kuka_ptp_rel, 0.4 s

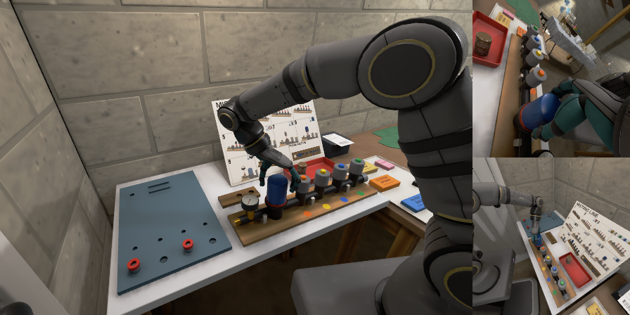R joints -45 25 -6 94 -14 94 154, 359 174 939, 0 0 -100, -38 -92 0, 64, tips 11 1 104, 21 77 106, 6 77 106. Torso joints 505. Camera -81 320 1283, 86 -8 -50, -11 -99 -3

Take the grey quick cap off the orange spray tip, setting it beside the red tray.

PTP_REL {A1 -0.17, A2 -2.67, A3 0.04, A4 -1.58, A5 -1.13, A6 3.84, A7 -2.09}
GRIP(61.9)
SET_thumb({thumb_x 0.9, thumb_y 1.0, thumb_z 0.2})
SET_index({index_x -1.0, index_y -0.8, index_z 0.0})
